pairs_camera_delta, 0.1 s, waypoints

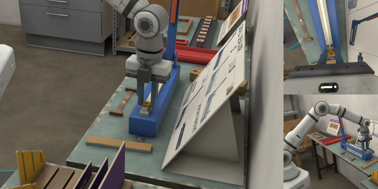R 14 18 1033, -4 88 48, 94 19 -28, 25. Base. Camera 592, 4 -88 -47

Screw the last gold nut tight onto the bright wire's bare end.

position x=+2 y=+2 z=-2 rotation rx=-2.0 ry=+36.4 rz=+20.4 grip=+10 | base forward=+0 left=+0 turn_left=+0.0
